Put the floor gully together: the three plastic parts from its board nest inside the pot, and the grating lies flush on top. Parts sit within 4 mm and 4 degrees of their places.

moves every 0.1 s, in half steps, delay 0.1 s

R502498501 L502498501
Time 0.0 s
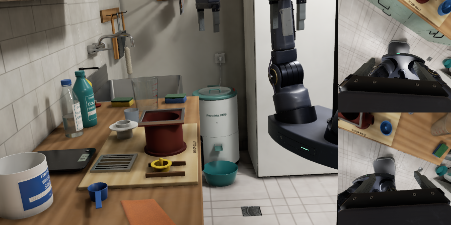C516 R533539624500600500464500593110e604505646 L583535546500600500464500593110e650509520

B503499495
B509496484
B518493468
B526489453
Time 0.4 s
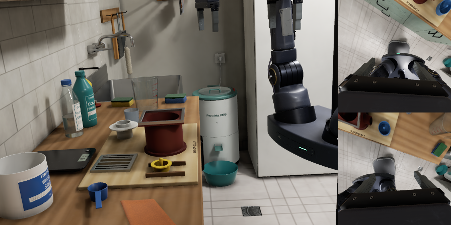C516 R532538627500600500467500594110e603505646 L580535548500600500467500595110e646509520

B532486441
L499500502 B537483432
L500500503 B540483428
B538483431
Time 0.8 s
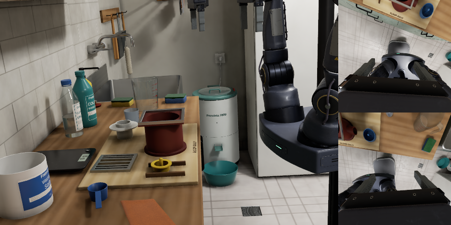C516 R524539644500600500482500598110e598505653 L559535559500600500482500598110e619509521

B536484434
R504500501 B530486444
B524490455
B516494471
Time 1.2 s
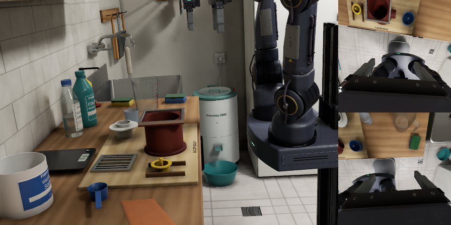C516 R518539670500600500503500600110e593505662 L535535579500600500503500600110e589509528

B508497486
hold
hold
hold
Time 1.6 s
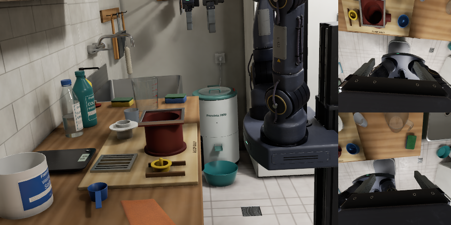C516 R518539674500600500507500600110e592505665 L532535583500600500507500600110e581509531

hold
hold
hold
hold
L493514503500500500460
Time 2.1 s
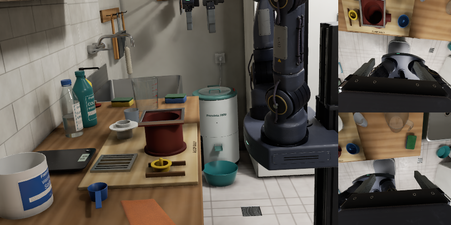C516 R518539674500600500507500600110e592505664 L531535583500600500507500600110e581509531

L481532506500500500460
L466552513500500500460
L455568515
L448580517
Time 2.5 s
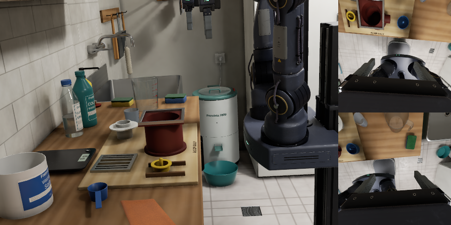C516 R518539674500600500507500600110e592505664 L528540584500600500507500600110e579509532

L448582517502500501460
L446584518500500503460
L446584518499500502464
L446582521
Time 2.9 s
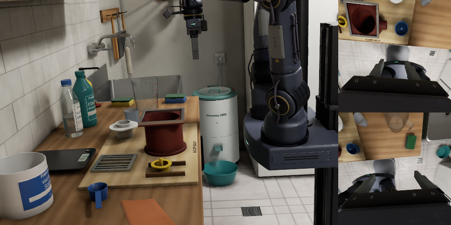C516 R518539674500600500507500600110e592505664 L515559588500600500507500600051e574508537

L445586520
L446584518502500501500
L448584517
L452582515
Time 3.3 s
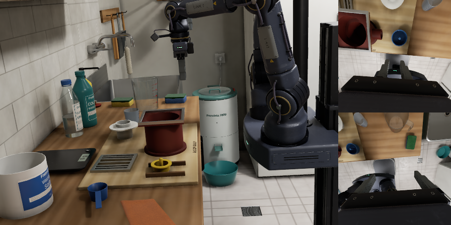C516 R518539674500600500507500600110e592505664 L505575592501600499507501600030e564509544

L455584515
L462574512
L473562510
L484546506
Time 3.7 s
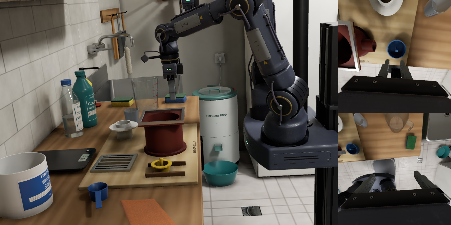C516 R518539674500600500507500600110e592505664 L493595596501600500507500600030e553512551

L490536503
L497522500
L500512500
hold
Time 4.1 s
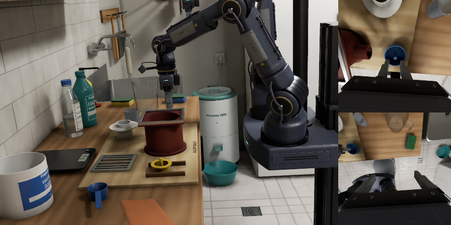C516 R518539674500600500507500600110e592505664 L491604597500600500507500600030e548514553

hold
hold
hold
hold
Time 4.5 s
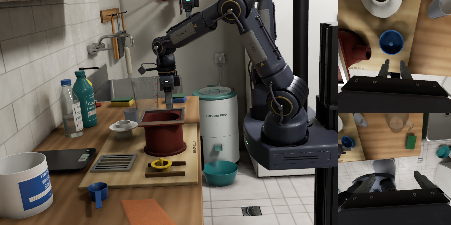C516 R518539674500600500507500600110e592505664 L491604597500600500507500600030e548514554

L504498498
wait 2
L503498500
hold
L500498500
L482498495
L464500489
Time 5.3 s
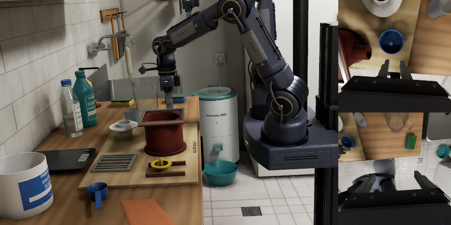C516 R518539674500600500507500600110e592505664 L491604597500600500507500600030e548514553

L447510485
L444518485
L461530490
L483538496
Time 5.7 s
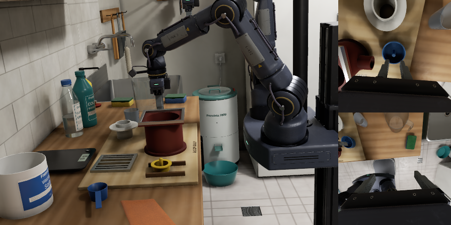C516 R518539674500600500507500600110e592505664 L482606595500600500507500600030e542518555

L498538499
L503528500
L501514498
hold
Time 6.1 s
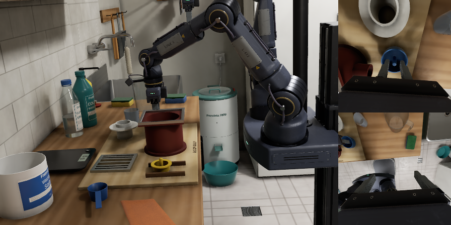C516 R518539674500600500507500600110e592505664 L478614594500600500507500600030e538520557

hold
L503498500500500500478
hold
hold
hold
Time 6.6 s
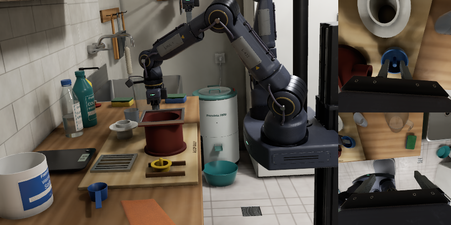C516 R518539674500600500507500600110e592505664 L478614594500600500507500600023e538521557

hold
hold
L503496500
L503480500
L501460498
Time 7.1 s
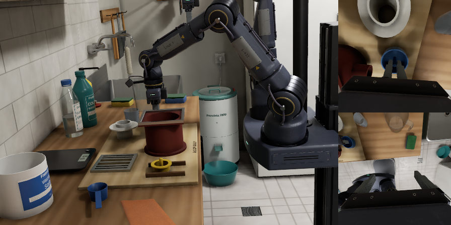C516 R518539674500600500507500600110e592505664 L478614594501600500507500600011e538521557

L502436497
L503416492
L505406482
L507404469
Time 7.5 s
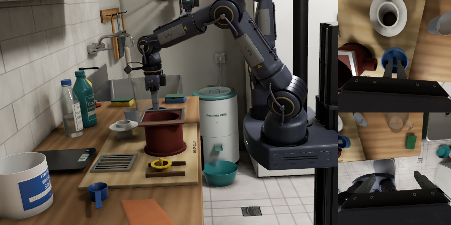C516 R518539674500600500507500600110e592505664 L478602593500600500507500600011e542518555

L510412451
L512424435
L516450418
L518470405
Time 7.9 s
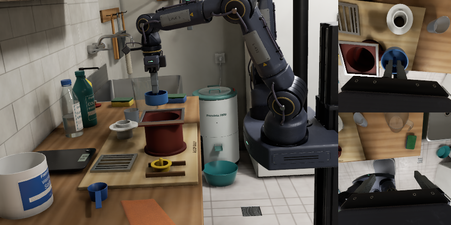C516 R518539674500600500507500600110e592505664 L480582581500600500507500600011e549514548

L518488402
L516498404
L514504417
L513508433
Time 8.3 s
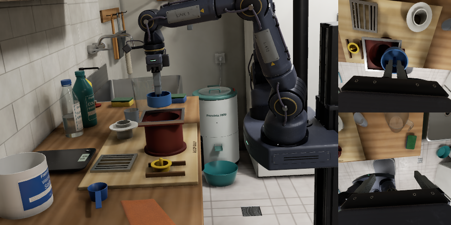C516 R518539674500600500507500600110e592505664 L483580561500600500507500600011e557512539

L510510451
L507510466
L504508481
L503506492
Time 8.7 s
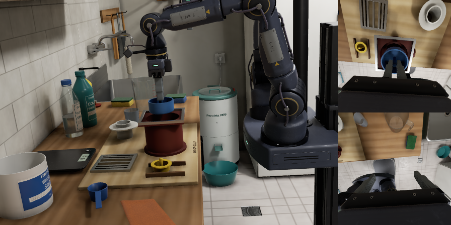C516 R518539674500600500507500600110e592505664 L485582551500600500507500600011e560512535

L503504500
L503502500
hold
hold
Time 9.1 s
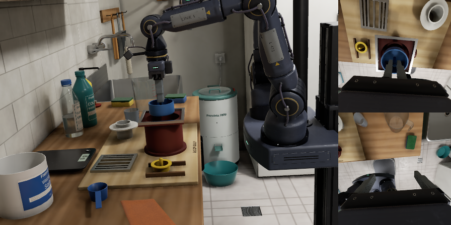C516 R518539674500600500507500600110e592505664 L485584551500600500507500600011e560512535

hold
L502518501
L502540501
L502552501
L502548501
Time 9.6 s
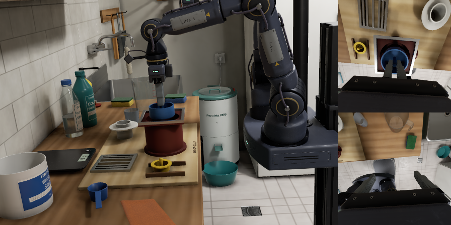C516 R518539674500600500507500600110e592505664 L485588551501600500507500600011e559512535

L502542501
L502532501
L503532500
L503536500
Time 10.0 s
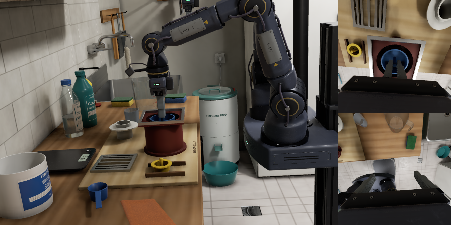C516 R518539674500600500507500600110e592505664 L485597551500600500507500600011e557513536

L501542498
L502544501
L502542501500500503500
L502536501
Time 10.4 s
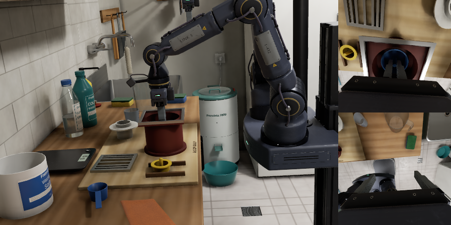C516 R518539674500600500507500600110e592505664 L485606551501600500507500600011e554514536

L503526500
L503514500
L501504498
hold
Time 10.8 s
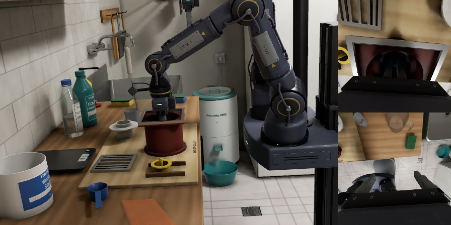C516 R518539674500600500507500600110e592505664 L485612551500600500507500600011e552515536

hold
L502500501500500500519
hold
hold
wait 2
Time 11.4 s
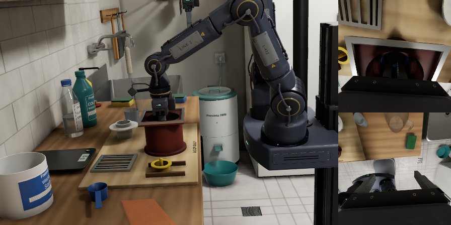C516 R518539674500600500507500600110e592505664 L485612551500600500507500600020e552515536

L501498498
L501488498
L503468500
L500446503
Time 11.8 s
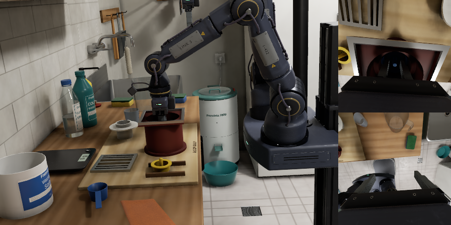C516 R518539674500600500507500600110e592505664 L485611551500600500507500600030e552515536

L499428504
L491414513
L477406525
L461412541
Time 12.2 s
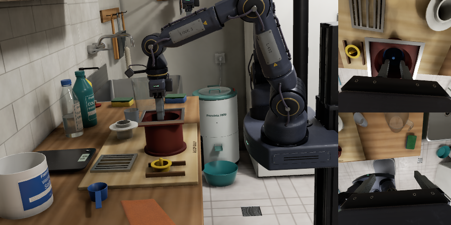C516 R518539674500600500507500600110e592505664 L483595553499600500507500600030e556513536

L446432555
L433454568500500500540
L424474576
L423494578
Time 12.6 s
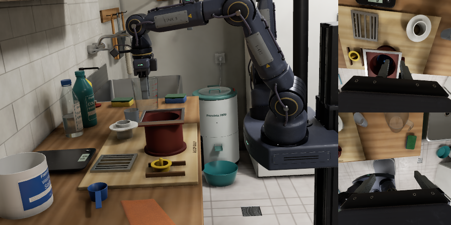C516 R518539674500600500507500600110e592505664 L473582563500600500507500600030e548515542

L424510576
L428528574
L434548569
L448564554
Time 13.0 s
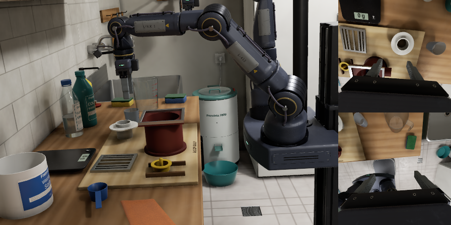C516 R518539674500600500507500600110e592505664 L455585581500600500507500600070e531526555

L467570533
L482564515
L494550505
L499534502
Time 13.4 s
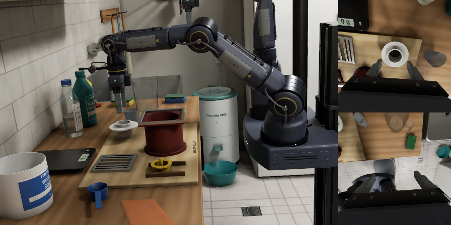C516 R518539674500600500507500600110e592505665 L448598588500600500507500600070e522535562

L502522501
L503510500
L501502498
hold
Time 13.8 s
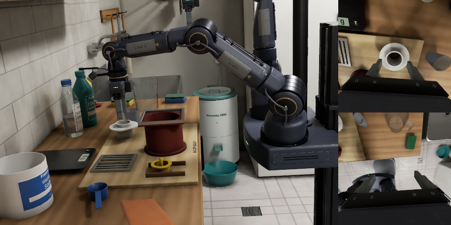C516 R518539674500600500507500600110e592505665 L448604588500600500507500600070e522536562

hold
hold
L503510500
L503522500
L501526498
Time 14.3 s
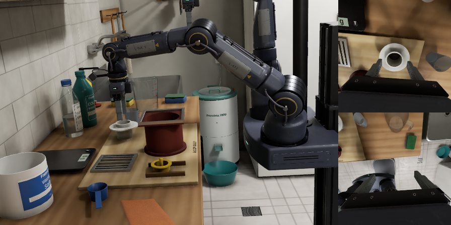C516 R518539674500600500507500600110e592505665 L448605588500600500507500600070e521536562

L501526498
L503522500
L503518500
L501508498
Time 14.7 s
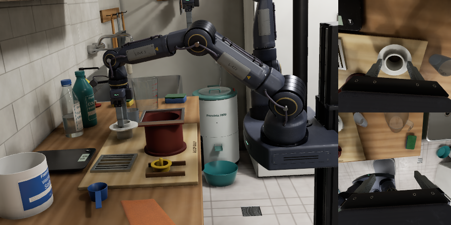C516 R518539674500600500507500600110e592505665 L448611588500600500507500600070e521537562

hold
hold
L503498500500500500482
hold
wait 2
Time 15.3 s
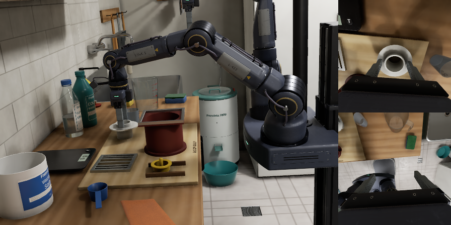C516 R518539674500600500507500600110e592505665 L448612588500600500507500600070e520538562

hold
hold
L503488500
L503468500
L504440498
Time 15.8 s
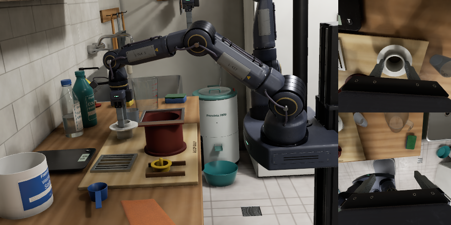C516 R518539674500600500507500600110e592505665 L448611588500600500507500600057e520538562

L506412495
L514396488
L522392479
L535398468
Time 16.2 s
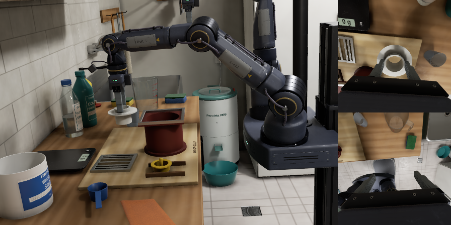C516 R518539674500600500507500600110e592505665 L448597587500600500506500600057e523534561

L548410453
L562430441
L574450430
L580476424
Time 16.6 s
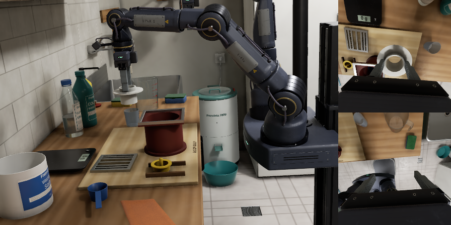C516 R518539674500600500507500600110e592505665 L458576578499600500507500600057e533524555

L582496418
L580516422
L575536428
L563552439
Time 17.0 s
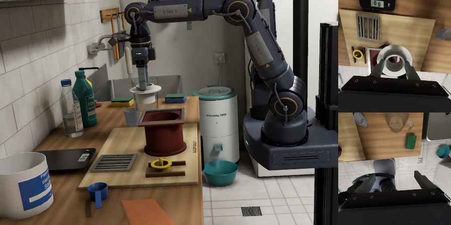C516 R518539674500600500507500600110e592505664 L472574563499600500506500600057e551514542

L546562456
L527560475
L514550488
L506534495
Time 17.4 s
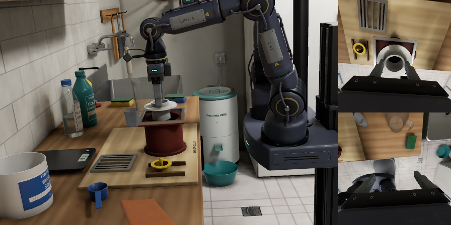C516 R518539674500600500507500600110e592505664 L484587551500600500507500600057e559512535

L503520500
L502510501
hold
hold
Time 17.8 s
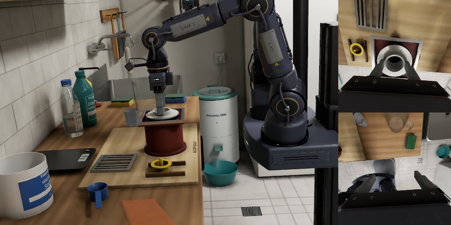C516 R518539674500600500507500600110e592505664 L484593551500600500507500600057e559512535

hold
L502502501
L500506503
L502512501
L502516501
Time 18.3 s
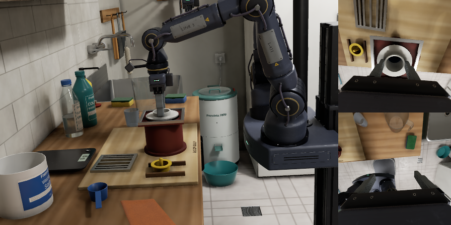C516 R518539674500600500507500600110e592505664 L484594551500600500507500600057e558513535

L501524498
L501530498
L503534500
L502530501
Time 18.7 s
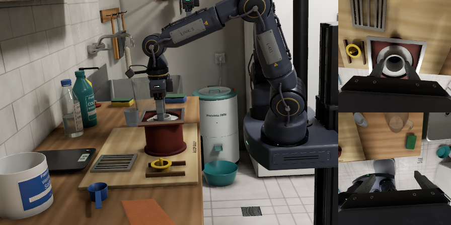C516 R518539674500600500507500600110e592505664 L484599551500600500507500600057e557513536

L502522501
L502514501
hold
L503500500
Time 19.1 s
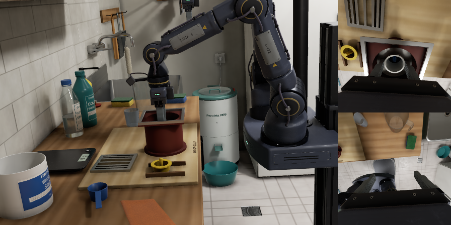C516 R518539674500600500507500600110e592505664 L484604551500600500507500600057e555514536

hold
hold
L503500500500500500513
hold
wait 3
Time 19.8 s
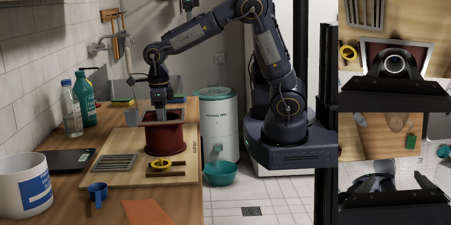C516 R518539674500600500507500600110e592505664 L484604551500600500507500600069e555514536

hold
L502490501
L502472501
L502450497
L501430491
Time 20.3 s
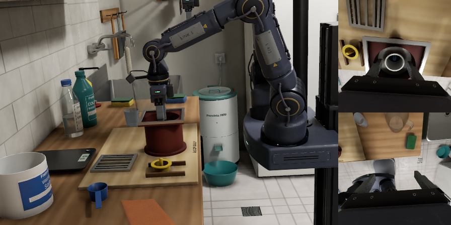C516 R518539674500600500507500600110e592505664 L484602551500600500507500600070e556513536

L500428468
L499446438
L499470411500500500460
L499488401500500500460
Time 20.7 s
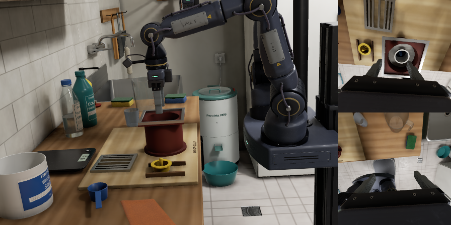C516 R518539674500600500507500600110e592505664 L484589544500600500507500600070e560512534

L498500398498500499460
L498510398
L498528406499500502460
L497548417
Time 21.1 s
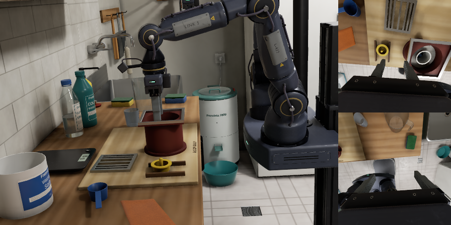C516 R518539674500600500507500600110e592505664 L483589520500600500507500600044e559514530

L499558438
L500562461
L503554482
L503542492
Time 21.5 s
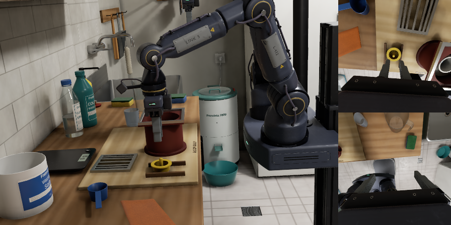C516 R518539674500600500507500600110e592505664 L482602508500600500507500600026e555517527

L501528498
L502516501
L502508501
hold
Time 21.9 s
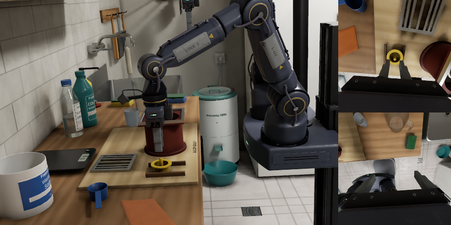C516 R518539674500600500507500600110e592505664 L482607508499600500507500600026e553518526

hold
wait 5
L502512504
L502526504
L502534501
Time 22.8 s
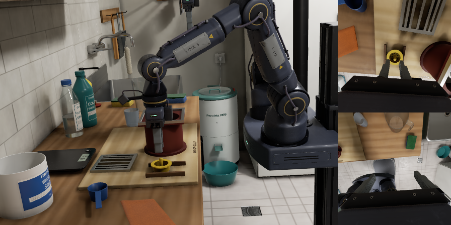C516 R518539674500600500507500600110e592505664 L482608508499600500507500600026e552518526

L501532498
L502528501
L503520502
L502510501
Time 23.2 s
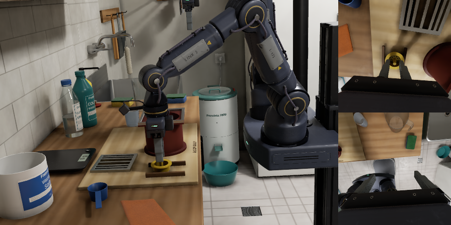C516 R518539674500600500507500600110e592505664 L482616508500600500507500600026e549520526

hold
hold
L503498500500502500481
hold
